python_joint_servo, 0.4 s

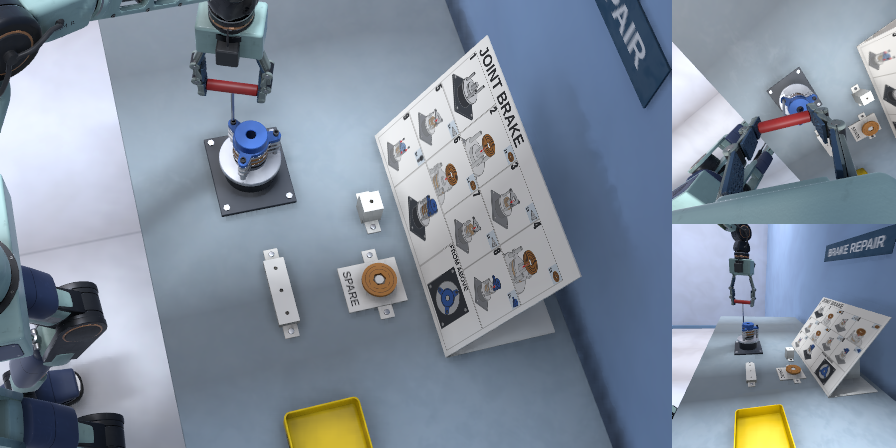R joints -29 20 -4 98 1 62 135, 464 208 1044, 1 0 -100, 94 -34 1, 78. Torso joints 354. Base. Camera 278 -641 2384, 19 39 -90, 96 -25 9
arm.servo_j([-0.499, 0.341, -0.062, 1.713, 0.021, 1.079, 2.352])
arm.gripper.move(0.078)
torso.move(0.354)
base.move(0.000, 0.000, 0.000)

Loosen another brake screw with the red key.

arm.servo_j([-0.498, 0.331, -0.063, 1.700, 0.022, 1.101, 2.355])
arm.gripper.move(0.068)
